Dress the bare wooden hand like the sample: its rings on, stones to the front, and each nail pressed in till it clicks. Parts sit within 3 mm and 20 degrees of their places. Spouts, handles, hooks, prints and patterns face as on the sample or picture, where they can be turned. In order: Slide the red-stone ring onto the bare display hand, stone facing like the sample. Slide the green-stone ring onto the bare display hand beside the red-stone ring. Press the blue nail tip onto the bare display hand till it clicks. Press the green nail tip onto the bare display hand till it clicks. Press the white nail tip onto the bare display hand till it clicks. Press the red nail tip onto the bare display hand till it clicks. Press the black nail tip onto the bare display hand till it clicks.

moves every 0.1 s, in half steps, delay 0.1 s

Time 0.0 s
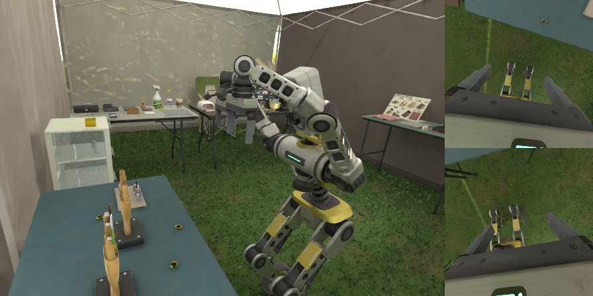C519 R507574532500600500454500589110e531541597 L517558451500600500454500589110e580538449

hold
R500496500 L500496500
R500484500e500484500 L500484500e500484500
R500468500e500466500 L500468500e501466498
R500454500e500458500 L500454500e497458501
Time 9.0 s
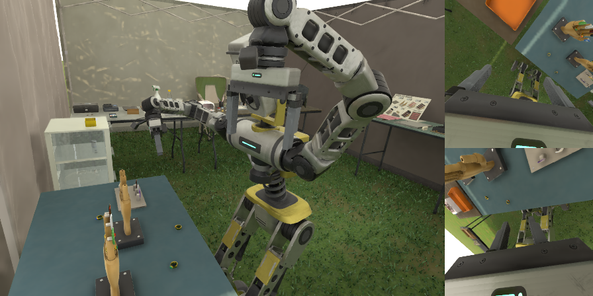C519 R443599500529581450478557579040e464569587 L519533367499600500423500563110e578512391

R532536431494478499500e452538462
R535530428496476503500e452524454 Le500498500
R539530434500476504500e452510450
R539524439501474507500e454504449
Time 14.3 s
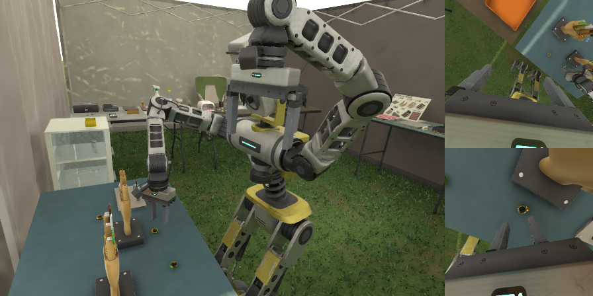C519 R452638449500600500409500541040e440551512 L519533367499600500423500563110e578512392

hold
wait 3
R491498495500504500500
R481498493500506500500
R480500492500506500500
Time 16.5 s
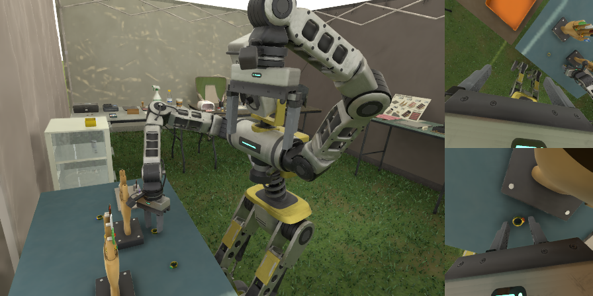C519 R448648447500600500411500546040e439557509 L519533367499600500423500563110e577512392

R500512500
hold
hold
R500500500500500500460
hold
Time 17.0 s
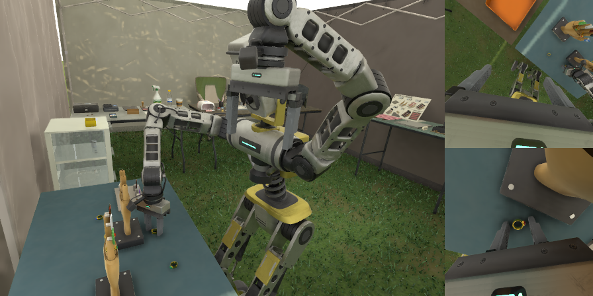C519 R448649447500600500411500546040e439558509 L519533367499600500423500563110e577512392

hold
hold
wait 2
R500486500500506500500
R500470500500512500500
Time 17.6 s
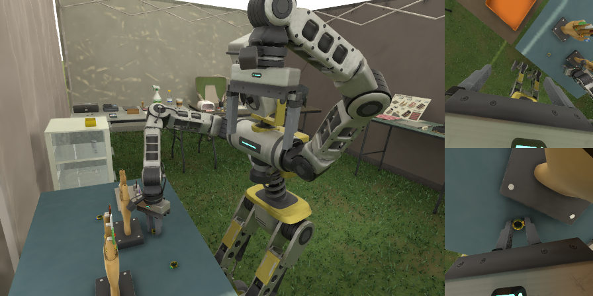C519 R448649447500600500411500546025e439557509 L519533367499600500423500563110e577512392

R500460500500522500500
R500456500500530500500
R500452500500534500500
R499452502500536500500e508466506
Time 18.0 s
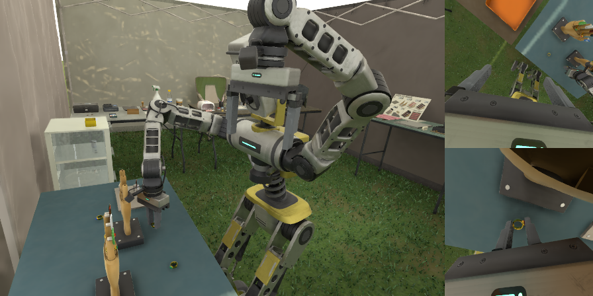C519 R448640447500600500422500562025e440552511 L519533367499600500423500563110e577512392

R498454499500536500500
R498454499500536500500
R497452501501536498500
R497452501501536498500
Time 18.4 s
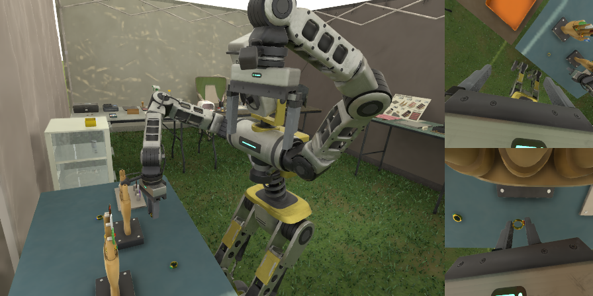C519 R447629447500600500442500582025e442545514 L519533367500600500423500563110e578512392

R497454501500536500500
R496454500502536501500
R496452500500536500500
R496452500500536500500e514470507
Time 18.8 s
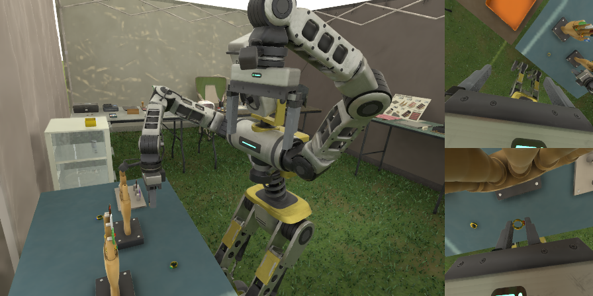C519 R447619447500600500467500594025e444539516 L519533367499600500423500563110e578512392

R495452502500536500500e515470506
R493454501500536500500e512474506
R493454501500536500500
R491454500500536500500
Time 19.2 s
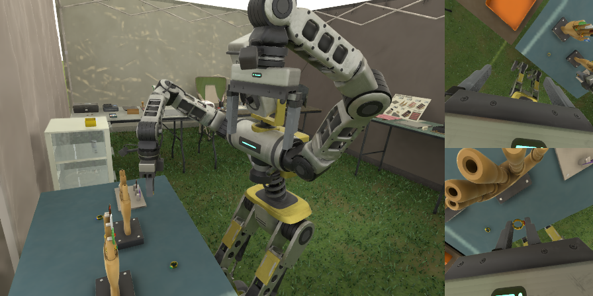C519 R445608447500600500495500600025e447533517 L519533367499600500423500563110e578512392

R491454500500536500500
R490454502500536500500
R488454501500536500500
R487456500500536500500
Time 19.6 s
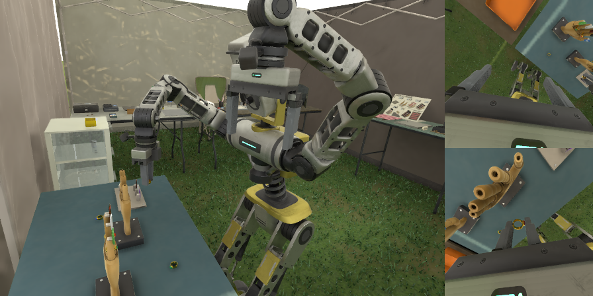C519 R443598448500600500523500597025e449529519 L519533367499600500423500563110e578512392

R486456502500534500500
R483456502502536501500e517478498
R479456501500536500500e518480496
R477458501500536500500
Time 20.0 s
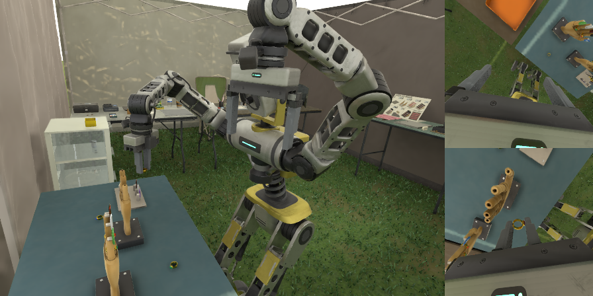C519 R440588448500600500549500587025e453525518 L519533367499600500423500563110e577512392

R474462502500536500500
R470466502500536500500
R464472504500536500500e494506495
R460480504500536500500e490512493
